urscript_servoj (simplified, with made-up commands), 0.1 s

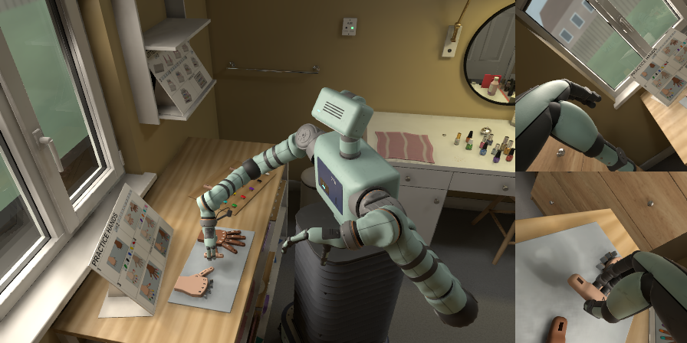R joints 47 36 -40 87 92 -76 -10, 515 -92 837, 0 -1 -100, 32 95 0, 13, tips 13 27 104, 18 52 105, 3 52 105. L joints -3 83 62 123 131 -90 37, 355 364 1250, 38 -18 -91, -82 38 -42, 81, tips 13 10 103, 18 -89 104, 3 -90 105. Torso joints 253. Base. Camera 631 927 1930, -23 -78 -58, -95 31 -3
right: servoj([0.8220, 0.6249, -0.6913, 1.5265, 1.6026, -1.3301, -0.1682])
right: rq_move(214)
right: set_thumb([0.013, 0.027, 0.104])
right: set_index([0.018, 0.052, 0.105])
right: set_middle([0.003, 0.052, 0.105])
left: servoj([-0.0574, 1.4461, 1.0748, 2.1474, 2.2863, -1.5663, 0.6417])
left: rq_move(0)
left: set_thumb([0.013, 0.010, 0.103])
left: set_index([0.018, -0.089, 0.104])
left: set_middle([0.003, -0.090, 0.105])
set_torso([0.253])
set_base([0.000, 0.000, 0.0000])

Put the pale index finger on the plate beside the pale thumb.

right: rq_move(255)
right: set_thumb([0.014, 0.037, 0.101])
right: set_index([0.018, 0.045, 0.104])
right: set_middle([0.004, 0.049, 0.104])
left: servoj([-0.0576, 1.4449, 1.0755, 2.1469, 2.2869, -1.5672, 0.6410])
set_base([0.000, 0.000, 0.0062])
